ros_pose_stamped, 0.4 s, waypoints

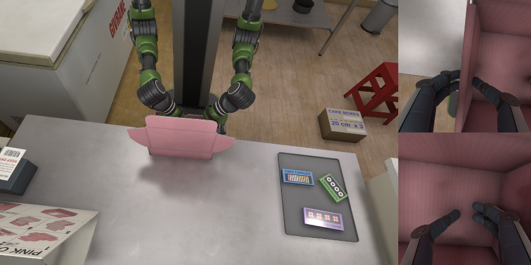R 516 -45 799, 21 -2 -98, 23 -97 7, 21, tips 0 -16 143, 12 22 147, -12 21 145. L 498 121 818, 14 1 -99, 5 -100 0, 17, tips 0 21 145, 12 -13 145, -12 -13 146. Base. Camera 984 46 1624, -52 2 -85, -9 99 8
right_pose: {position: {x: 0.5156, y: -0.0447, z: 0.7993}, orientation: {x: 0.987, y: 0.120, z: 0.106, w: 0.023}}
right_gripper: {position: 0.0210}
right_thumb: {thumb_x: 0.0000, thumb_y: -0.0162, thumb_z: 0.1430}
right_index: {index_x: 0.0115, index_y: 0.0223, index_z: 0.1467}
right_middle: {middle_x: -0.0115, middle_y: 0.0215, middle_z: 0.1450}
left_pose: {position: {x: 0.4975, y: 0.1209, z: 0.8183}, orientation: {x: -0.997, y: -0.023, z: -0.068, w: 0.003}}
left_gripper: {position: 0.0168}
left_thumb: {thumb_x: 0.0000, thumb_y: 0.0206, thumb_z: 0.1445}
left_index: {index_x: 0.0115, index_y: -0.0132, index_z: 0.1454}
left_middle: {middle_x: -0.0115, middle_y: -0.0134, middle_z: 0.1456}
base: {forward: 0.0000, left: 0.0000, turn_left: 0.000}

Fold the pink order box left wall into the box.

right_pose: {position: {x: 0.5131, y: -0.0451, z: 0.7903}, orientation: {x: 0.987, y: 0.120, z: 0.104, w: 0.022}}
right_gripper: {position: 0.0284}
right_thumb: {thumb_x: 0.0000, thumb_y: -0.0224, thumb_z: 0.1451}
right_index: {index_x: 0.0115, index_y: 0.0224, index_z: 0.1467}
right_middle: {middle_x: -0.0115, middle_y: 0.0226, middle_z: 0.1468}
left_pose: {position: {x: 0.4987, y: 0.1215, z: 0.8203}, orientation: {x: -0.997, y: -0.024, z: -0.077, w: 0.003}}
left_gripper: {position: 0.0000}
left_thumb: {thumb_x: 0.0000, thumb_y: -0.0036, thumb_z: 0.1334}
left_index: {index_x: 0.0115, index_y: 0.0050, index_z: 0.1375}
left_middle: {middle_x: -0.0115, middle_y: 0.0058, middle_z: 0.1366}
base: {forward: 0.0004, left: 0.0001, turn_left: 0.000}
